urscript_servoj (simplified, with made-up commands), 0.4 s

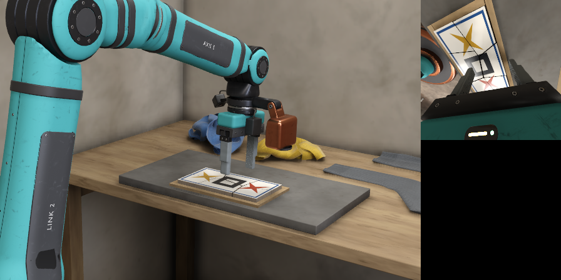R joints -6 7 102 0 75 96, 695 69 64, -7 -1 -100, 100 0 -7, 77. Camera -461 -848 532, 73 63 -27, 66 -75 2
servoj([-0.1099, 0.1219, 1.7781, -0.0037, 1.3117, 1.6788])
rq_move(76)

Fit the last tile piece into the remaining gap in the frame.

servoj([-0.0674, 0.0463, 1.7079, -0.0007, 1.3855, 1.6354])
